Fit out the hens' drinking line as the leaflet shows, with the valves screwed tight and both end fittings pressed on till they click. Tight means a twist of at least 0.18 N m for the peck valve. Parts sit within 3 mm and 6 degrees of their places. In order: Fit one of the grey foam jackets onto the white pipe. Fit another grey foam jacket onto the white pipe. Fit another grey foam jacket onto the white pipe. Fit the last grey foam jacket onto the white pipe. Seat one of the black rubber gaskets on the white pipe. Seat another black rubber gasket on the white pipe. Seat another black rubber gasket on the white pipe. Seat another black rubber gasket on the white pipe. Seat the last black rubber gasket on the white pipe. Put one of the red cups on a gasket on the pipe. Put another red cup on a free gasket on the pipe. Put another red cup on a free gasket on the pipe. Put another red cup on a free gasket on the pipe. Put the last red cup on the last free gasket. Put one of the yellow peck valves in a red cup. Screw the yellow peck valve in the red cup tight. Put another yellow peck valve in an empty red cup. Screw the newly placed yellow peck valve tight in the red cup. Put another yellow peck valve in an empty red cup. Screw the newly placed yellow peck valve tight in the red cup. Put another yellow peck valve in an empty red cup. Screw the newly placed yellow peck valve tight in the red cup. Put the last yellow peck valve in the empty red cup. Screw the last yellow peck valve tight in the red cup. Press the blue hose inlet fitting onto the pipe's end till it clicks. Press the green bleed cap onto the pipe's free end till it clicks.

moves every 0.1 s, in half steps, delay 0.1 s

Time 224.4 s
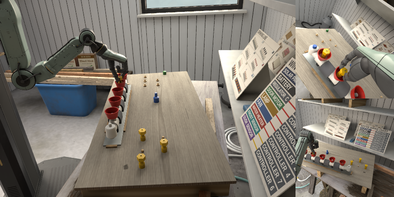C526 R461602530503600500596497529001t505540649i534567650m508554584r487550575e357583498

Rt511506498i494496497
Rt512507498i494496497
Rt511508498i494495498
Rt511509498i495494498
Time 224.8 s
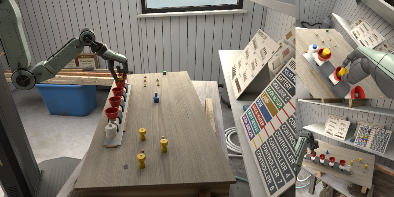C526 R461602530502600500596498529007t511537649i527572650m508554584r487550575e357583498

hold
Rt504499499i498502500
Rt502496499i499505500
Rt500497500i501504500
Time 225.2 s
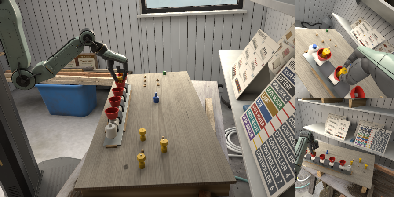C526 R461602530503600500596498529011t517534649i521575650m508554584r487550575e357583498

Rt494499500i507502500
Rt487504500i512497500
Rt485508500i514493500
Rt490509500i510491500
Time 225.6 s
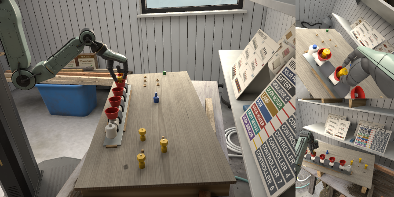C526 R461602530503600500596498529014t511532649i529578650m508554584r487550575e357583498

Rt498509499i503492499
Rt505509499i496491498
Rt508510499i494491497
Rt509507500i496495499
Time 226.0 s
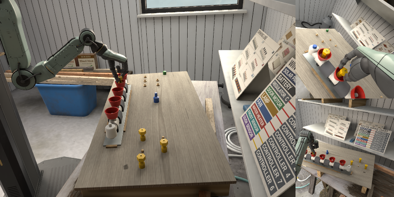C526 R461602530502600500596498529000t502541649i536567649m508554584r487550575e357583498

Rt509506500i496496499
Rt509506499i495496498
Rt510506499i495496498
Rt511506498i495496497
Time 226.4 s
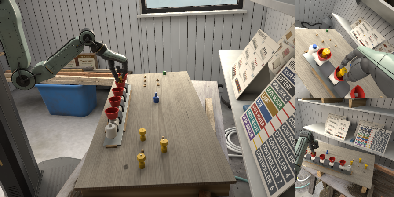C526 R461602530503600500596497529002t506540649i533568650m508554584r487550575e357583498

Rt511506498i494496497
Rt512507498i494495498
Rt511508498i494494498
Rt509509498
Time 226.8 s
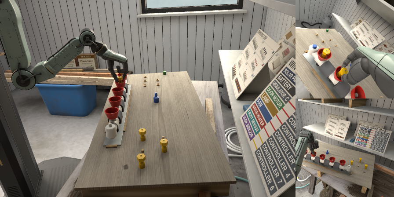C526 R461602530502600500596498529008t512536649i526573650m508554584r487550575e357583498

Rt504500500i497501500
Rt502498500i499504500
Rt501497499i500505499
Rt497498499i505503499
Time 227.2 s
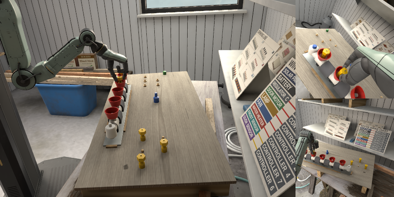C526 R461602530503600500596497529013t517533649i521576650m508554584r487550575e357583498

Rt490502499i510499500
Rt486506500i514494501
Rt487509500i512492500
Rt494509500i505492499
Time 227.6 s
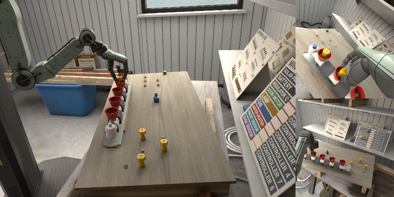C526 R461602530503600500596498529012t508534649i532576650m508554584r487550575e357583498

Rt502509500i498492499
Rt508510499i495491498
Rt509507500i495493499
Ri496495499
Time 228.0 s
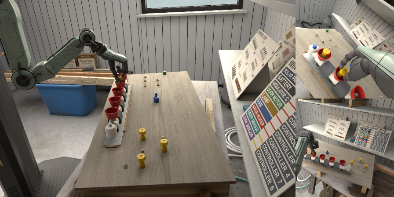C526 R461602530502600500596498529000t503542649i535567649m508554584r487550575e357583498

Rt509505499i496496498
Rt510506499i496496498
Rt511506498i495496497
Rt511506498i494496497
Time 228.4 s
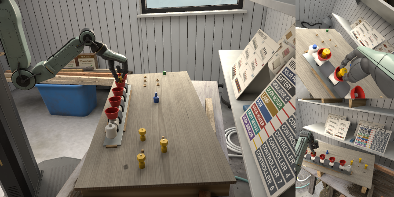C526 R461602530503600500596497529003t506539649i532569650m508554584r487550575e357583498

Rt512507498i494496497
Rt511508498i494494498
Rt510509498i495493498
Rt505500500i496501500
